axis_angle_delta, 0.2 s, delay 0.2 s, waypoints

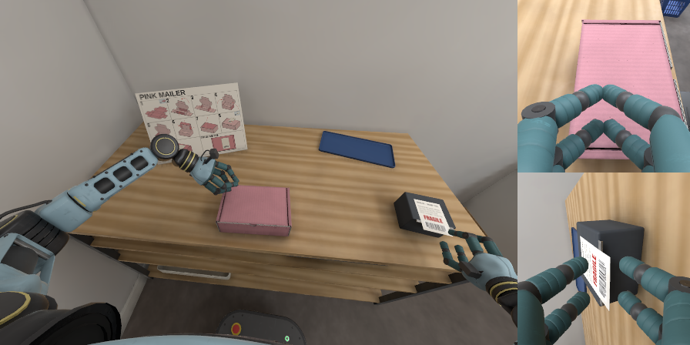R 397 -505 895, 90 -13 -42, -42 6 -91, 26, tips 19 -21 131, 19 22 131, -19 22 131, -19 -21 131. L 478 150 932, 7 -74 -67, -100 -8 -1, 0, tips 19 5 130, 19 -8 131, -19 -7 130, -19 7 130. Base. Head 8 48. Camera 130 11 1396, 66 9 -74, 14 -99 0

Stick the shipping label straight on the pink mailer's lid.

right position: 2.9 -1.0 -1.6; rotation: -0.89 -0.45 0.06 0.2; gripper: 1.0; thumb: 0.0 0.9 0.0; index: 0.0 -0.9 0.0; middle: 0.0 -0.9 0.0; ring: 0.0 0.7 0.0
left position: 0.0 0.0 0.0; thumb: 0.0 -0.1 -0.1; index: 0.0 0.3 -0.2; middle: 0.0 0.4 -0.1; ring: 0.0 -0.3 -0.1
base: 0.0 0.0 -0.1
